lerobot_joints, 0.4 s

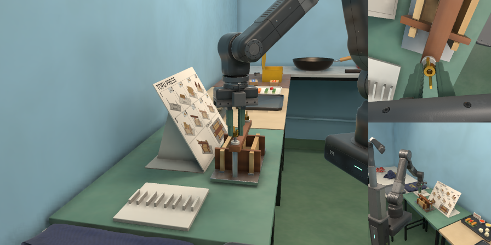R joints -8 34 95 1 51 -78, 514 1 146, 0 1 -100, -100 7 0, 17. Torso joints 491. Base. Camera 826 928 438, -18 -95 -26, -98 19 -3
{"j1.pos": -8.1, "j2.pos": 34.1, "j3.pos": 94.6, "j4.pos": 0.7, "j5.pos": 51.4, "j6.pos": -78.2, "grip.pos": 15, "t1.pos": 490.7, "forward.pos": 0.0, "left.pos": 0.0, "turn_left.pos": 0.0}

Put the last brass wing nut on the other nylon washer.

{"j1.pos": -8.0, "j2.pos": 34.1, "j3.pos": 95.0, "j4.pos": 0.9, "j5.pos": 50.5, "j6.pos": -78.0, "grip.pos": 0, "t1.pos": 490.8, "forward.pos": 0.0, "left.pos": 0.0, "turn_left.pos": 0.0}
